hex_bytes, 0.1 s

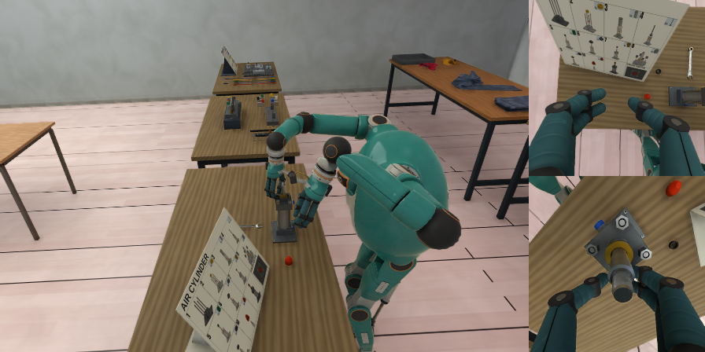R 22 757 1142, -2 100 1, -57 0 -82, 21, tips 0 -20 145, 12 18 146, -12 18 146. L 76 603 779, -42 91 -2, -1 2 100, 30, tips 0 24 146, 12 -23 147, -12 -23 147. Base. Camera 940, -2 51 86, 100 3 0

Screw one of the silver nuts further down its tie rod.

8047FE7F0800800800D868008208078007E78048007E3801800800800800800800C30800800800800800800800800800800800800
